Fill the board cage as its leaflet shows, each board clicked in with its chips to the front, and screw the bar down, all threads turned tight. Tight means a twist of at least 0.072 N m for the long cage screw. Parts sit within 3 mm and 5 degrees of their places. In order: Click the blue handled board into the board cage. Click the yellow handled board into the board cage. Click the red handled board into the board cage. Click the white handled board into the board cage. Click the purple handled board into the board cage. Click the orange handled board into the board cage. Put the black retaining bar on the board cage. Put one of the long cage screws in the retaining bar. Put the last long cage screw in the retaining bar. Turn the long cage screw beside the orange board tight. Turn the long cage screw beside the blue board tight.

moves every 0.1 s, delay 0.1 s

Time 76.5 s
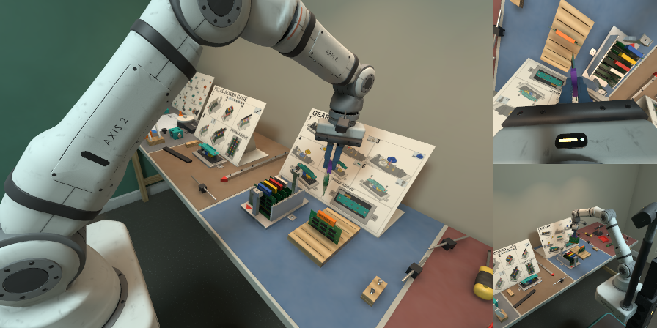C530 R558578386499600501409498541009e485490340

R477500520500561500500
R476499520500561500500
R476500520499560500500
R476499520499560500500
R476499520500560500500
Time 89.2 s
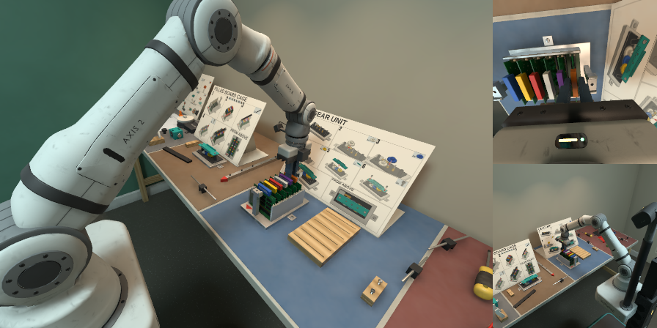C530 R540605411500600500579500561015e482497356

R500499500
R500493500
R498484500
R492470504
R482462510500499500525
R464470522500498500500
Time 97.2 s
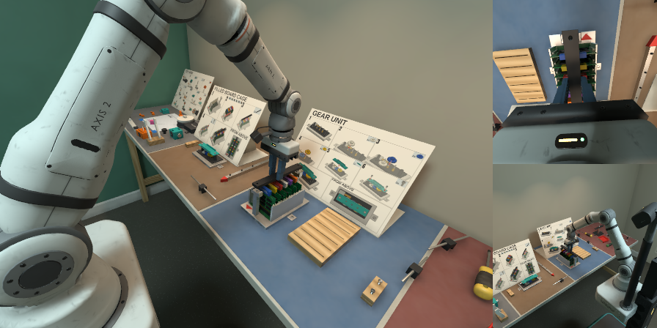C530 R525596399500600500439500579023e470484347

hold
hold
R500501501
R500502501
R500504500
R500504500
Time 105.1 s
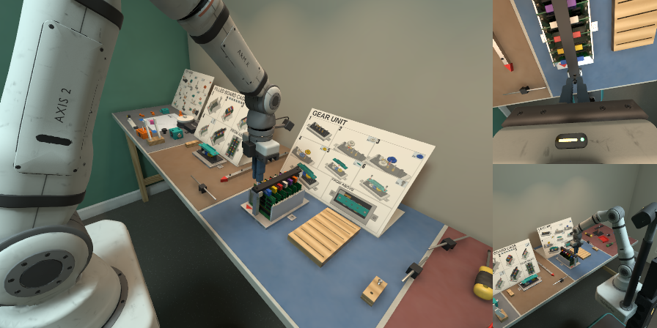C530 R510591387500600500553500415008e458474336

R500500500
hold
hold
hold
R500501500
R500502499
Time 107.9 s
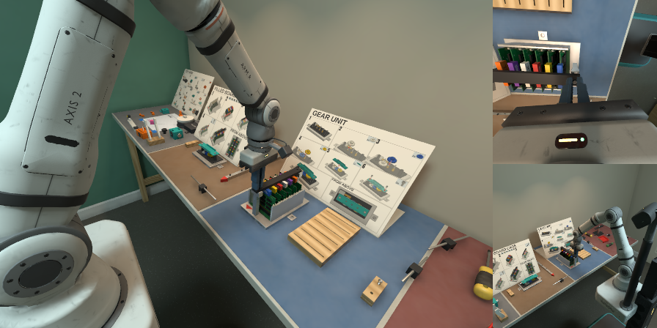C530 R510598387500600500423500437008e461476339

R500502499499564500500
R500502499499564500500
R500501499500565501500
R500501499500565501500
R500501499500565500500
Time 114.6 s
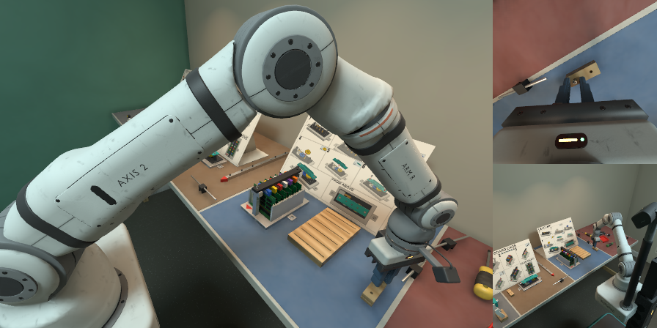C530 R580620328500600500403500476018e507505317

hold
hold
hold
hold
R499494500
R499486500
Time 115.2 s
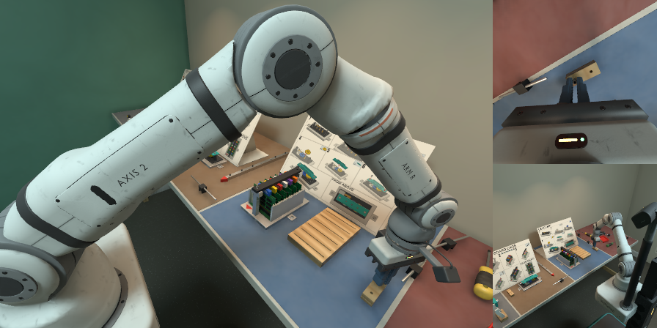C530 R580620328500600500403500476008e507505317

R500475500
R500465500500499500500
R499451503500497500500
R495442509500494500500
R489443524500486500500
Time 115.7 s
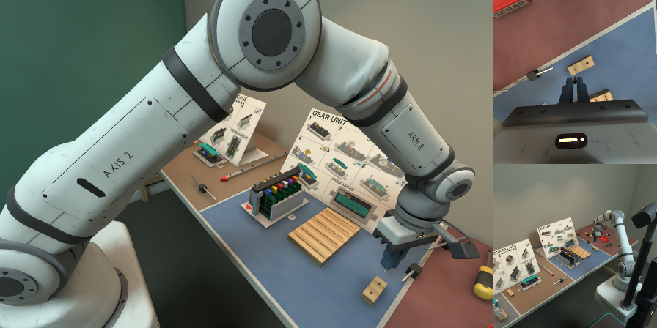C530 R580603329500600500403500474008e501498317

R483453540500476501500
R478472554500467501500
R475488562500462501500
R474498565500460500500
R474500565501460500500
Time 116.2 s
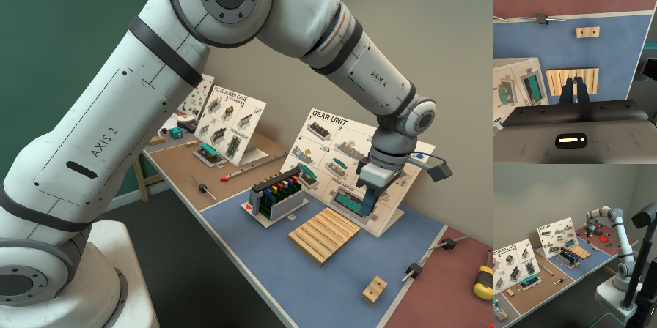C530 R570586353500600499428499430008e491489325

R473500565501460500500
R473500565501460500500
R473500565500460500500
R473500565500460500500
R473500564501461500500
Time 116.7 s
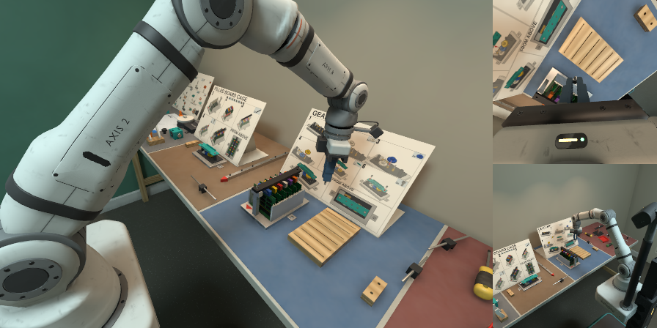C530 R557587387500600499492499400008e485490340

R474500562501462501500
R478504554501467501500
R483508543501473500500
R489512526501484500500
R495514511500493500500
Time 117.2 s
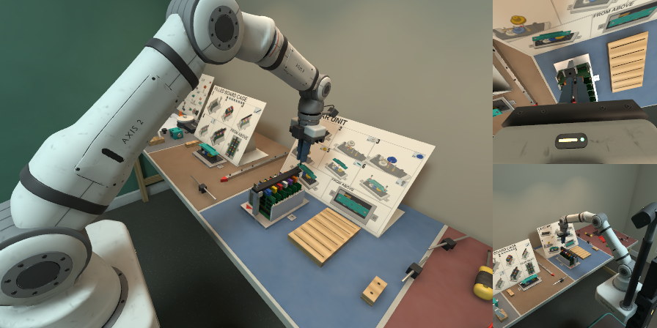C530 R547589414500600500548500412008e482497355

R499510502
hold
hold
hold
R501501499
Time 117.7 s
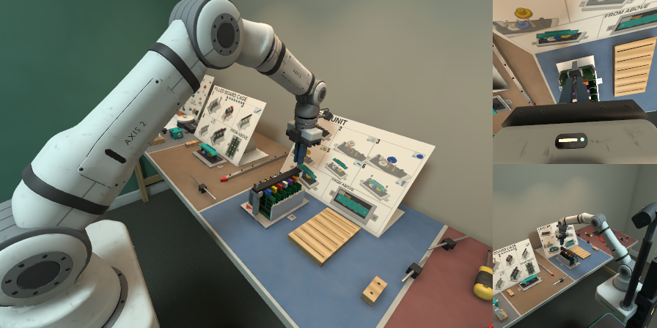C530 R546592415500600500550500413008e483499357

R500502499
R500504500
R500506500
R500507500
R500506500
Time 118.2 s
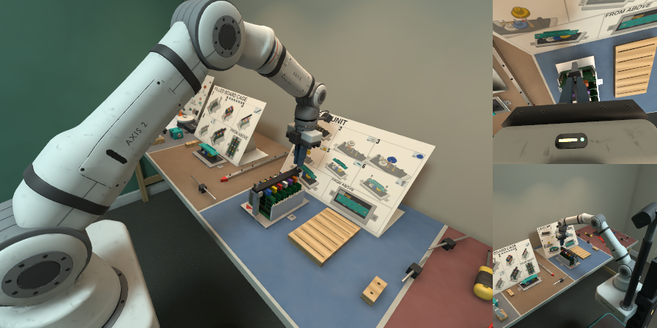C530 R546594415500600500550500413008e483499357

R500506500
R500506500
R500504500
hold
hold
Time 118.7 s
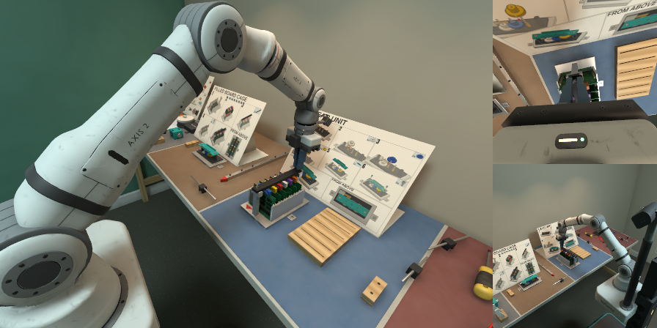C530 R546597415500600500550500413008e484500358

R500502499
R500504499500504500500
R500504499500525500500
R500501500500548500500
R500501499500561500500
R500501499500564500500
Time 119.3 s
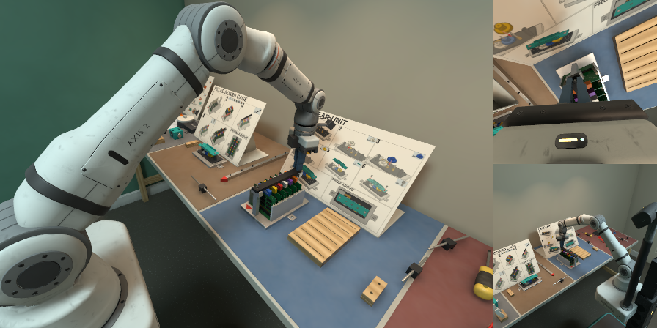C530 R546598415500600500519500402008e484501358

R500501499500564500500
R500501499499564500500
R500501499499564500500
R500501499500564500500
R500501499500563500500
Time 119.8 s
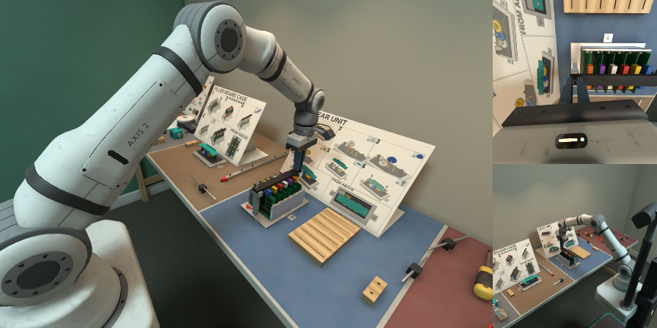C530 R546598415500600500420500440008e484500358

R500501499500563501500
R500501499500564501500
R500501499500564501500
R500501499499564500500
R500501499499564500500
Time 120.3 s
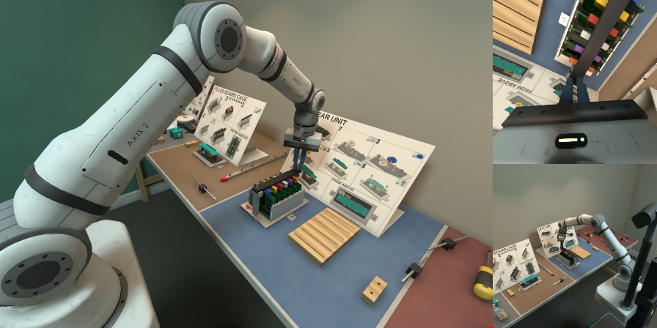C530 R546598415500600501411500546008e484500358

R500501499500564500500
R500501499500564500500
R500501499500564501500
R500501499500564501500
R500501499500564500500
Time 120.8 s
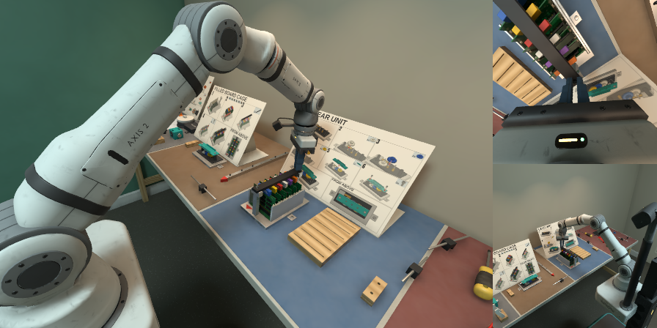C530 R546598415500600500503500600008e484500358

R500501499500564500500
R500501499500564500500
R500501499500564500500
R500501499499564500500
R500501499499564501500
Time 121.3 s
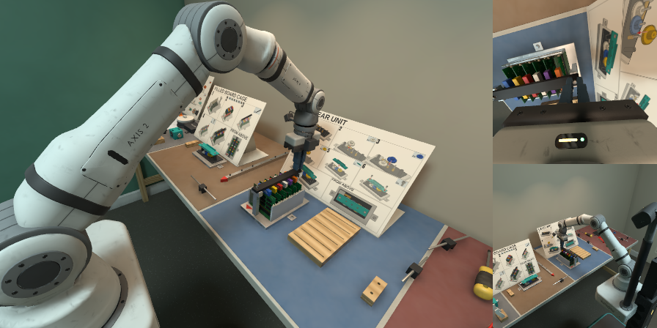C530 R546598415500600501591499540008e484500358

R500501499500564501500
R500501499500560500500
R500501499500539500500
hold
hold
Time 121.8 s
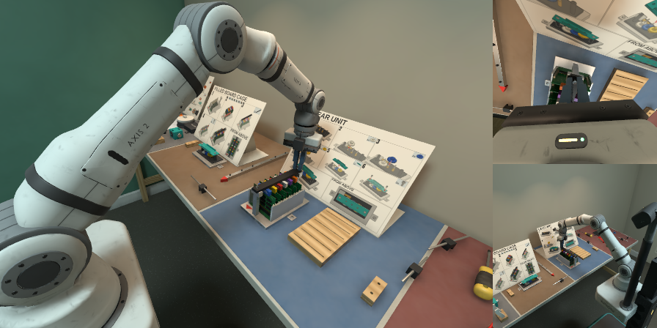C530 R546598415500600501584500445008e484500358

R500500499499500500500
hold
hold
R500500499500499500510
R500500499500499500507
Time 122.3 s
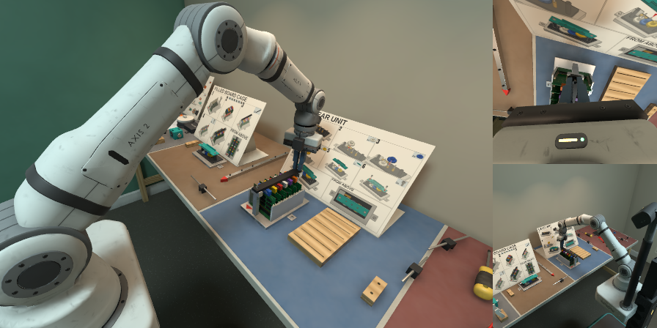C530 R546598415500600500582500443008e484501358

hold
hold
R500500500500496500500
R500500501500475500500
R500500501500452500500
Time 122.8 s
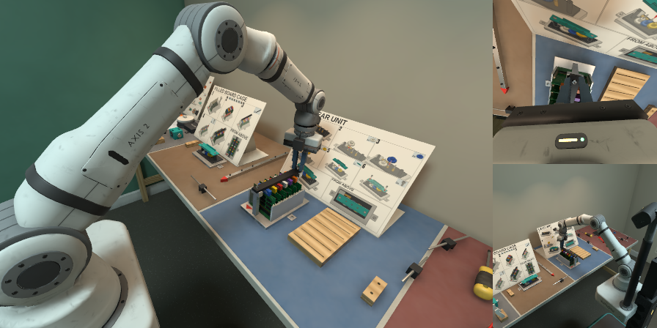C530 R546598415500600500585500447015e484501358

R500499500500439500500
R500499499500437500500
R500500499500436500500
R500500500501436500500
R500500500501436500500
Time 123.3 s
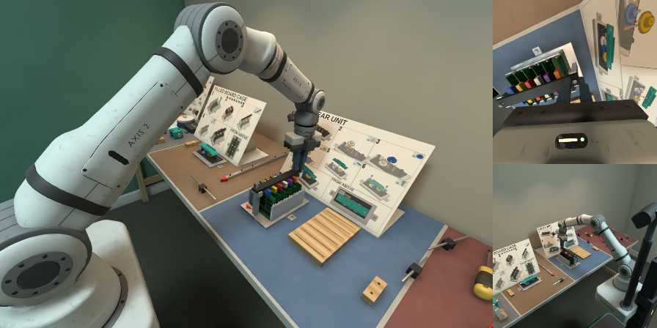C530 R546598415500600500587500549015e484501358

R500499500500436500500
R500499500500436500500
R500500501500436500500
R500500500500436500500
R499500500500436500500
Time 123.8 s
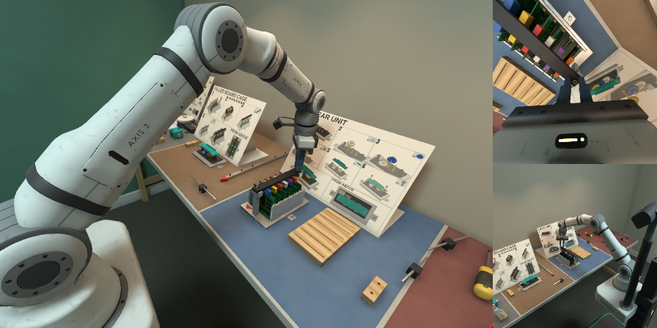C530 R547598415500600500494500600015e484501358

R499499500500436500500
R500499499500437500500
R500500499500437500500
R500500500500436500500
R500500500500436500500
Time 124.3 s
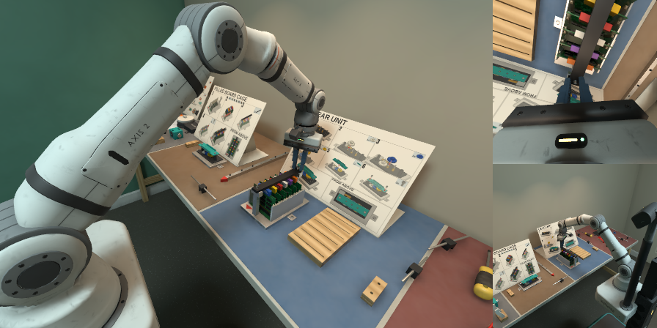C530 R546598415500600500408500538015e484501358

R500499500500436500500
R500500500500436500500
R500500500500436500500
R500500500500436500500
R500499500501436500500
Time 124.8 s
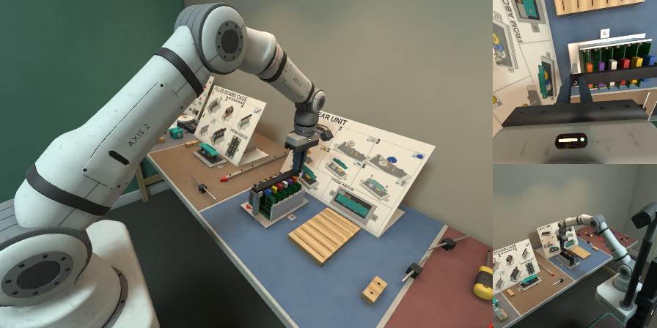C530 R547598415500600500426500433015e484501358

R499499500501436500500
R500499499500436500500
R500500500500436500500
R500500500500440500485
R500500500500461500500
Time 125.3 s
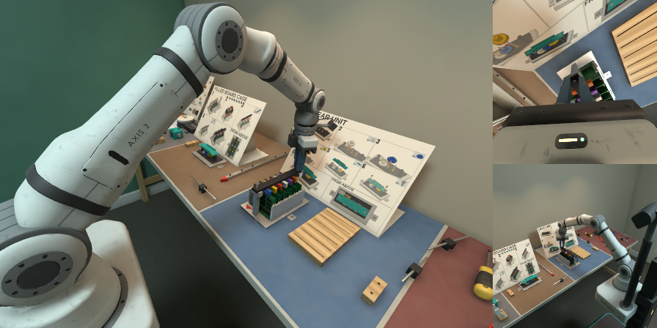C530 R546598415500600500528500404015e484501358

hold
hold
R500499499500504500500
R500499499500525500500
R500499499500548500500
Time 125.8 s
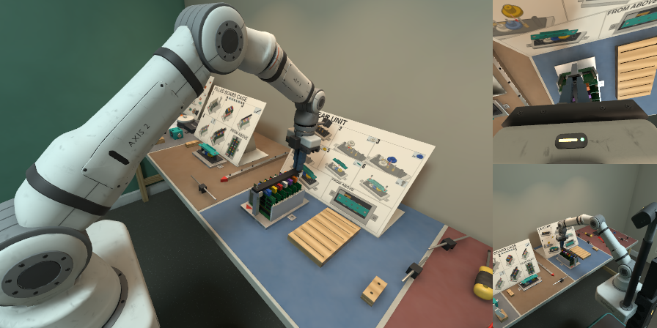C530 R546598415500600500546500411008e484501358

R500499499500561500500
R500499499500563500500
R500499499500564500500
R500499500500564500500
R500499500499564500500
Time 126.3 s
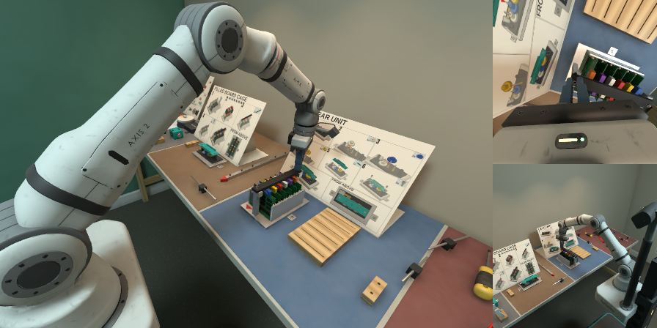C530 R546598415500600500445500417008e484501358

R500499500499564500500
R500499500500564500500
R500499500500564500500
R500499500500564500500
R500499500500564500500
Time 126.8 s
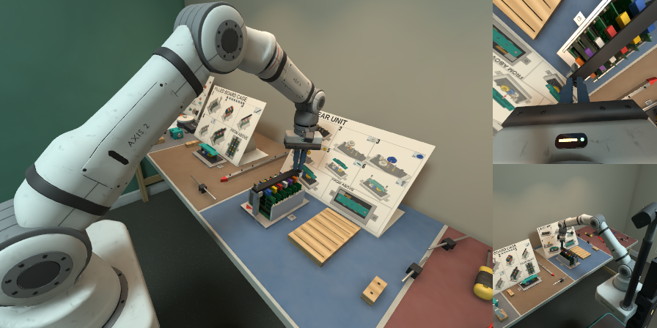C530 R546598415500600500401500514008e484501358

R500499500500564500500
R501499500500564500500
R501499500500564500500
R501499500500564500500
R501499500500564500500
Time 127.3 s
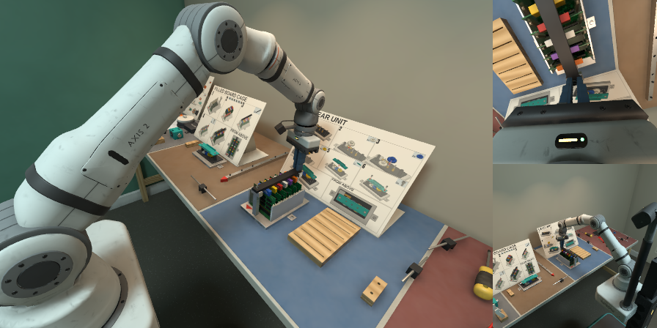C530 R546598415500600500470500595008e484501358

R501499499500564500500
R501499499500564499500
R501499499499564500500
R501499499499564500500
R501499499500564500500
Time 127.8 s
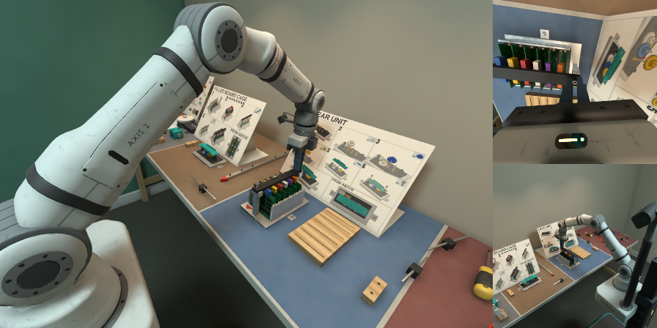C530 R546598415499600500573501568008e484501358

R501499499500563499500
R501499499500564499500
R500499499499564500500
R500499499499560500500
R500499499500539500500
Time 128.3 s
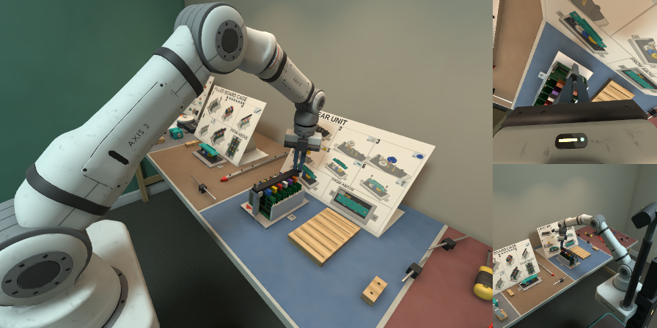C530 R546598415499600500593501464008e484501358

hold
hold
R500499499499500500500
hold
hold
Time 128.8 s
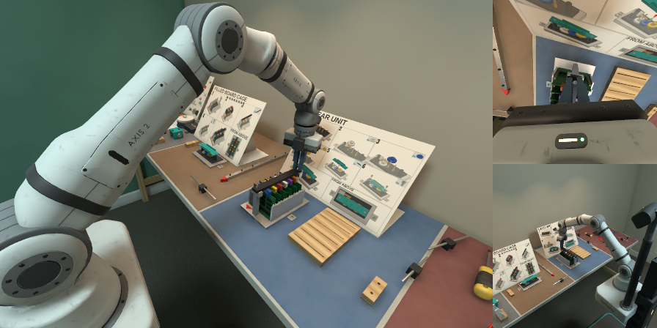C530 R546598415500600500582500443008e484501358

R500499499500500500510
R500499499500500500507
hold
hold
R500500500500496500500
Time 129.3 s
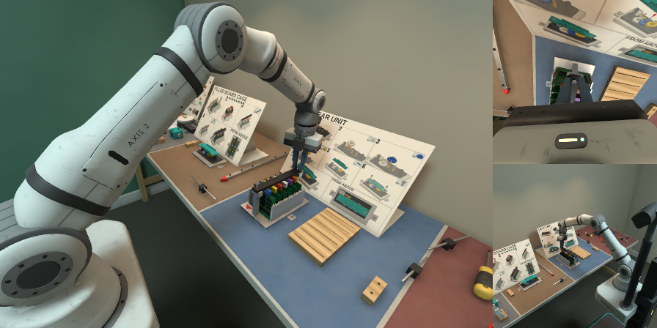C530 R546598415500600500582500443015e484501358

R500500500500475500500
R500499500500452500500
R499500500500439500500
R499500500500436500500
R500500500500436500500
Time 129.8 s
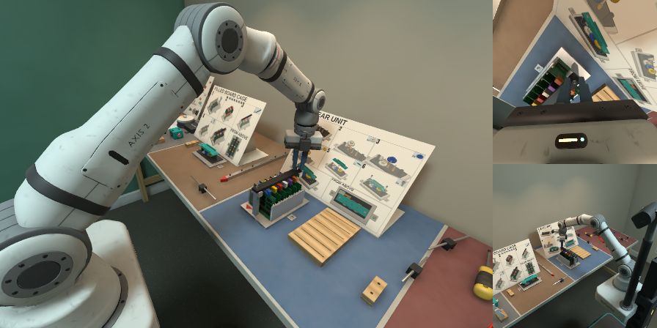C530 R546598415500600500600500506015e484501358

R500499500501436500500
R500499500501436500500
R500499499500436500500
R500500500500436500500
R500500500500436500500
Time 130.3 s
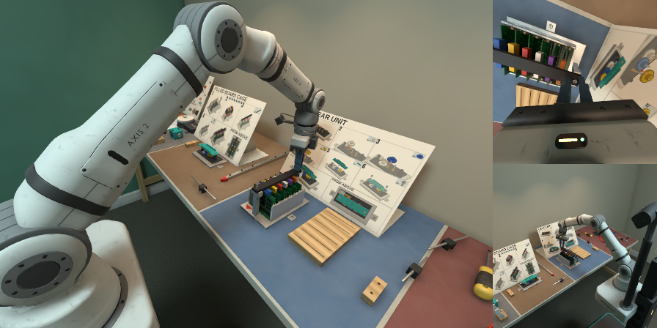C530 R546598415500600500538500593015e484500358

R500500500500436500500
R500500500500436500500
R500500500500437500500
R500500500500437500500
R500499499500436500500
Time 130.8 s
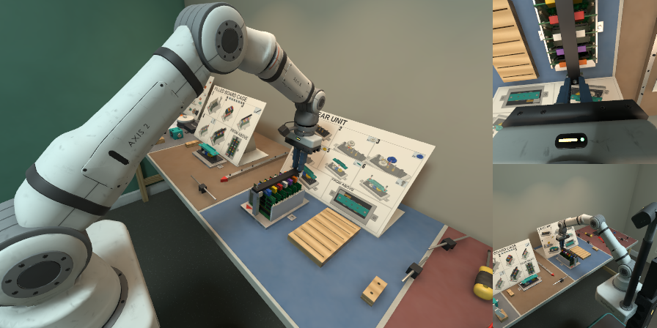C530 R547598415500600500433500574015e484501358

R499499500500436500500
R500500500500436500500
R500500500500436500500
R500500499500436500500
R500499499500436500500
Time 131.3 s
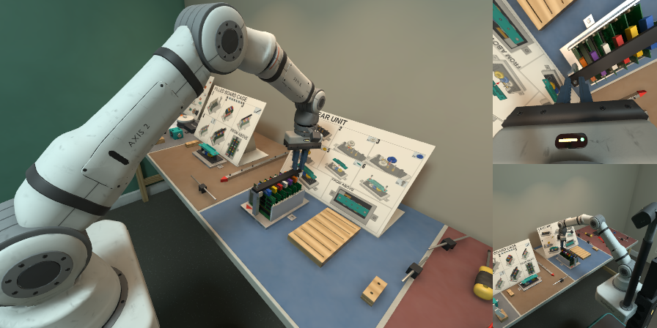C530 R547598415500600500404500472015e484501358

R499499500500436500500
R500500500501436500500
R500500500501436500500
R500500500500436500500
R500499500500436499500
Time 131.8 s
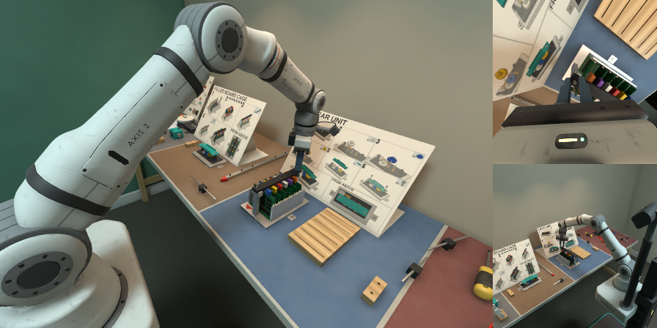C530 R547598415500600500484500401015e484501358

R500500500500440500485
R500500499500461500500
R500500500
hold
R500500499500504500500
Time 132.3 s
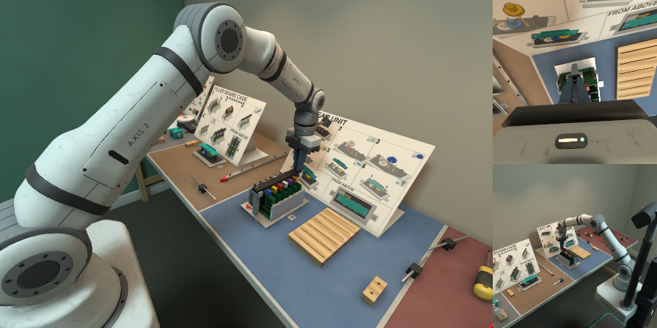C530 R546598415500600500550500414008e484501358

R500500499500525500500
R500500499500548500500
R500500499500561500500
R500500499500564500500
R500500499500564500500
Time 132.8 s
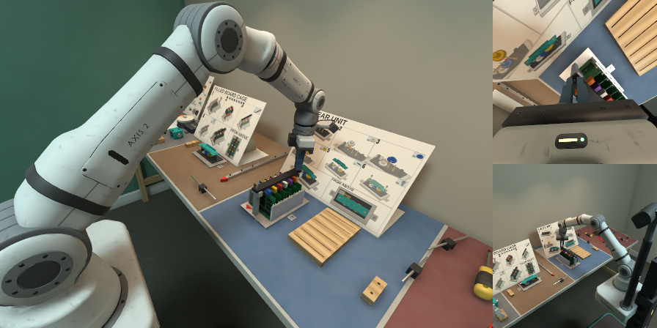C530 R546598415500600500486500401008e484501358

R500500500500564500500
R500500500500564500500
R500500500500564500500
R500500500500564500500
R500500500500564500500
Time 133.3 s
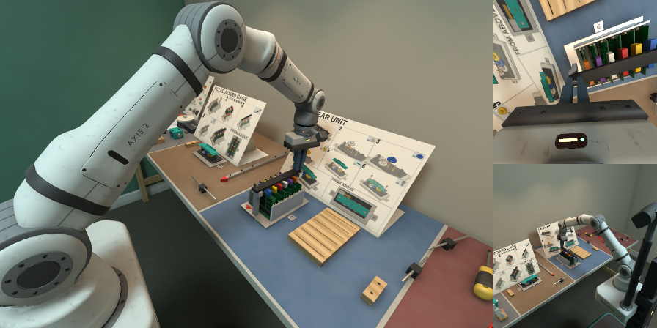C530 R546598415500600500405500470008e484500358

R500500500500564500500
R500500500500564500500
R500500500500564500500
R500500500500564500500
R501500500500564500500
